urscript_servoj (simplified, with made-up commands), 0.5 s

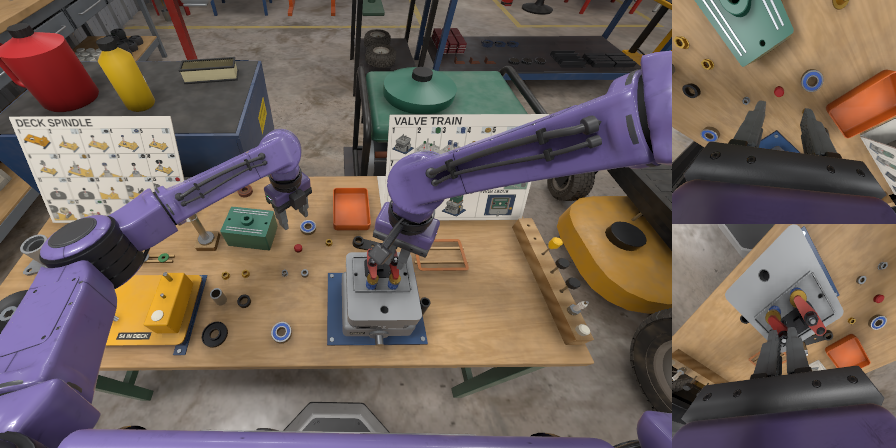R joints 150 9 29 119 -20 -49 86, 413 -111 218, 0 0 -100, 44 90 0, 13. L joints 74 26 100 75 -70 -108 -55, 578 114 132, 0 0 -100, 67 -74 0, 50. Torso joints 808. Base. Camera 123 1 716, 60 1 -80, 1 -100 0
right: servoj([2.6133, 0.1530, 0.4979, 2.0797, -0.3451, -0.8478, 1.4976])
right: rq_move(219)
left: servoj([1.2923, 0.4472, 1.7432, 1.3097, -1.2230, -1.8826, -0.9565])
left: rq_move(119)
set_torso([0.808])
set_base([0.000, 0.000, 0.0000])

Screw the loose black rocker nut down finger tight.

right: servoj([2.6132, 0.1502, 0.4961, 2.0770, -0.3409, -0.8469, 1.5040])
right: rq_move(190)
set_base([0.000, 0.000, -0.0001])
